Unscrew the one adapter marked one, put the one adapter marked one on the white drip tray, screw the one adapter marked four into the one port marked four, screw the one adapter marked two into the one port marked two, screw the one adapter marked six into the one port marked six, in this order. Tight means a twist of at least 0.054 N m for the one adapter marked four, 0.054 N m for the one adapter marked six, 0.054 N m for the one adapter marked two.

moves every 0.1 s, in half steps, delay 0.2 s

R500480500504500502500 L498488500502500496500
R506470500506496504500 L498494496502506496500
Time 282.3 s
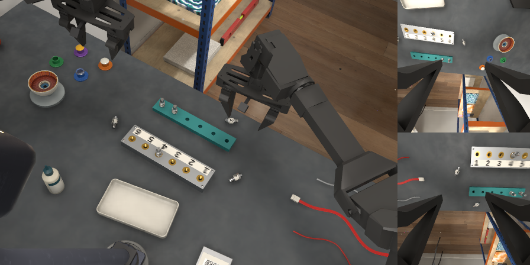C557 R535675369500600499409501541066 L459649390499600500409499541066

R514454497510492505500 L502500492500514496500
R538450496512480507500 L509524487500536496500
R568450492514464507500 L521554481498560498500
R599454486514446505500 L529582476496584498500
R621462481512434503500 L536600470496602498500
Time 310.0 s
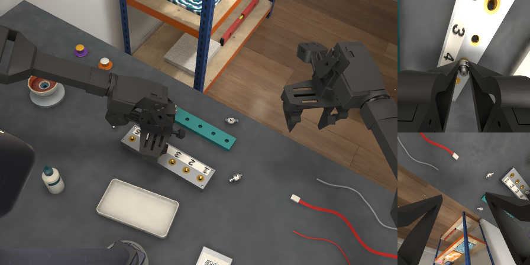C557 R566673365498600501403499477066 L489714371497600493489493401014

L508480498499592488500
L508482498497630486500
L508482498497644486500
L508482498497646486500
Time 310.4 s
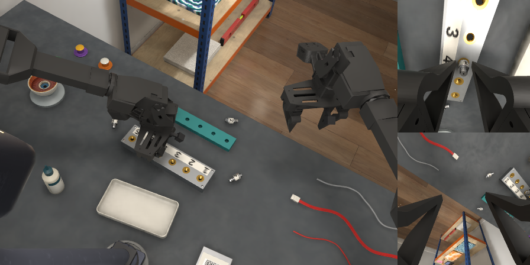C557 R566673365498600501403499477066 L489714371497600493463493408026

L508482498499648486500
L508482498499648486500
L508482498499648486500
L508482498497648486500
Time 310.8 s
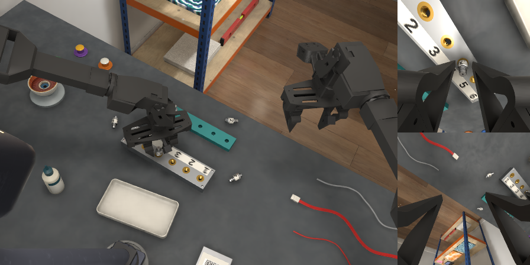C557 R566673365498600501403499477066 L489714371497600493407495464026

L508482498497648486500
L508482498497648486500
L510482497497648486500
L510482497497648486500
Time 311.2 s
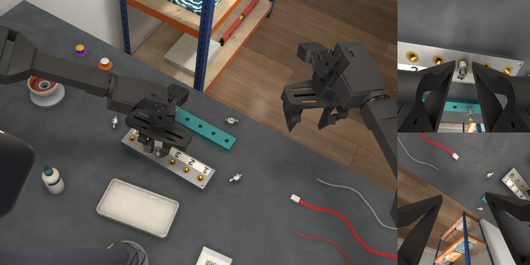C557 R566673365498600501403499477066 L489714371497600494406499535026

L510482497499648484500
L508482498499648484500
L508482498499648484500
L506482498499648486500
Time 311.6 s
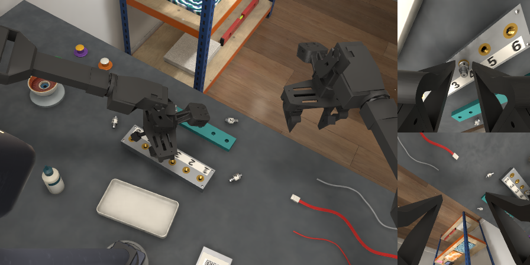C557 R566673365498600501403499477066 L489714371497600494473505596026

L506482498499650486500
L504482498499650486500
L504484498499648486496
L506484498497648486500
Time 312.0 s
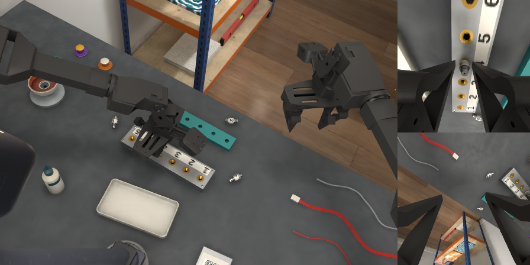C557 R566673365498600501403499477066 L489714371498600494553507585026

L506482500497648486500
L506482500497648486500
L504482500497648486500
L504482500497648486500
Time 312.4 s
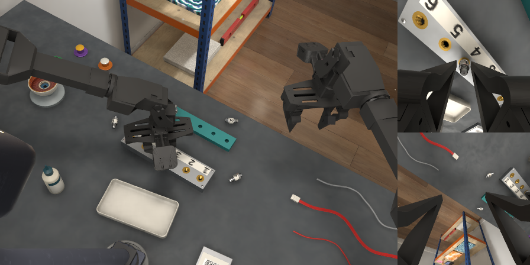C557 R566673365498600501403499477066 L489714371498600494598503518022

L504482500497648486500
L504480500497646486500
L504480502499640486489
L504480502499602488500
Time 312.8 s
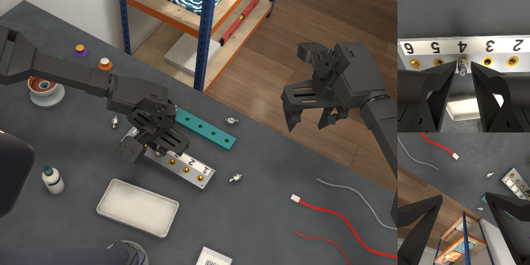C557 R566673365498600501403499477066 L489714371498600493579498439022

L506480500499552490500
L506480498500480496494
L506480498500418500500
L506482498502376502500
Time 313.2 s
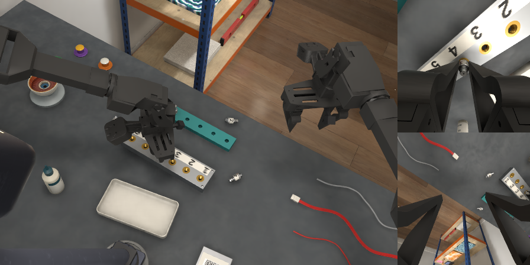C557 R566673365498600501403499477066 L489714371497600494538495408014

L506482498502358504504
L506482498502354504500
L506480498502352504500
L506480498502352504500
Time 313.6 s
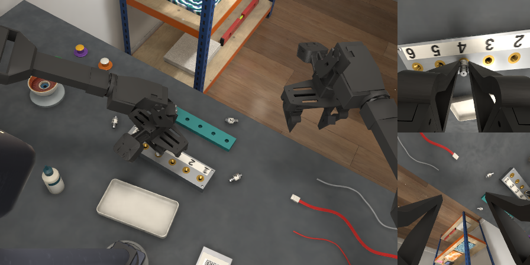C557 R566673365498600501403499477066 L489714371497600493586499449014

L506480498502352504500
L506480498502352506500
L506480498502352506500
L506480498502352506500
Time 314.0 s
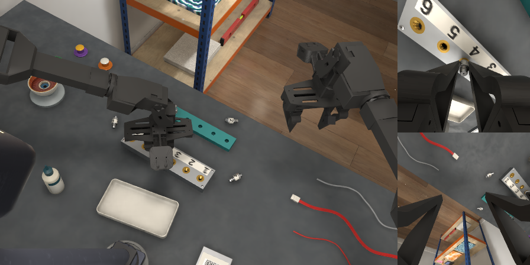C557 R566673365498600501403499477066 L489714371498600493595504530014

L504482498502352506500
L506482498502352506500
L506482498502352506500
L504482498502352506500
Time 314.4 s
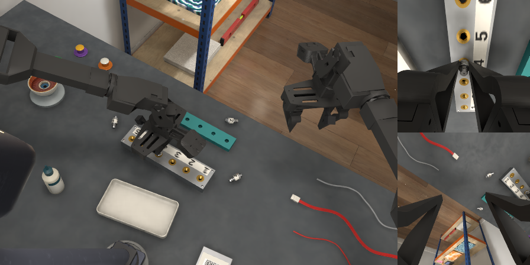C557 R566673365498600501403499477066 L489714371498600494542507591014

L504482498502352506500
L504482498500354506500
L504482496500354506500
L504482496500352506500
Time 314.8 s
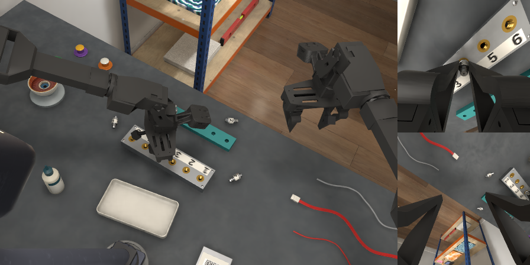C557 R566673365498600501403499477066 L489714371498600494461505592014

L504482496500352506500
L504484496500352506500
L504484496500352506500
L504484496500352506500
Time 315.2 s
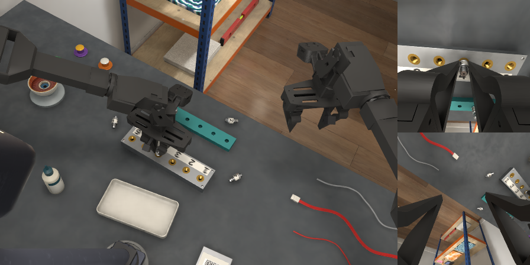C557 R566673365498600501403499477066 L489714371498600494406500533014

L506484496500350506500
L506484496500350506500
L506484496502352506500
L508484496502352506500
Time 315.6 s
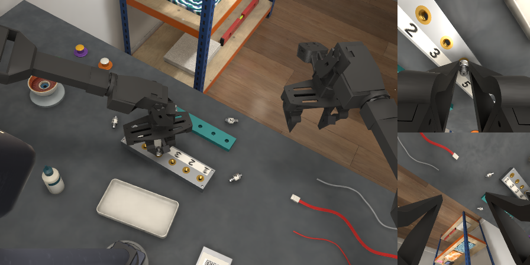C557 R566673365498600501403499477066 L489714371498600494408495462014

L508482498502360504500
L508482498502398502500
hold
L508484498500478496500
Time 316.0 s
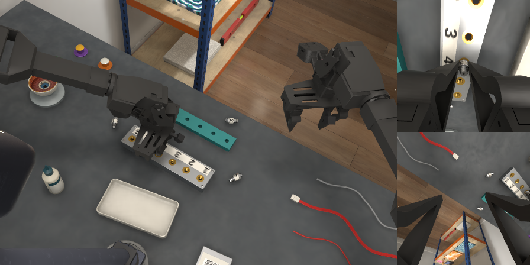C557 R566673365498600501403499477066 L489714371497600493466493406014

hold
hold
L508482498500544492512
L508482498497592488500
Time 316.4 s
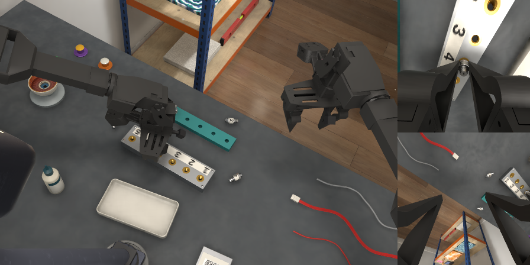C557 R566673365498600502403499477066 L489714371497600493490493401014

L508482498497632486500
L508482498497644486500
L508482498499646486500
L506482498499648486500
